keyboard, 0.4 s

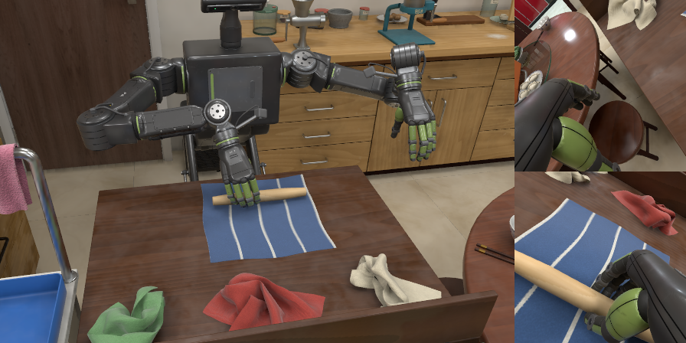R -4 686 946, 24 97 5, 24 -1 -97, 24, tips 15 26 124, 22 65 125, 4 65 124, -12 64 122, -29 63 109. L 386 583 1035, 0 100 0, -20 0 98, 96, tips 15 12 123, 21 -106 124, 4 -106 125, -13 -107 122, -28 -104 102. Base. Camera 1496, 1 54 84, 100 -1 0

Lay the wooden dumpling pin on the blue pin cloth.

R> z2 thumb 1 -22 6 index 0 13 3 middle 0 7 2 ring 0 5 0 little 1 3 0
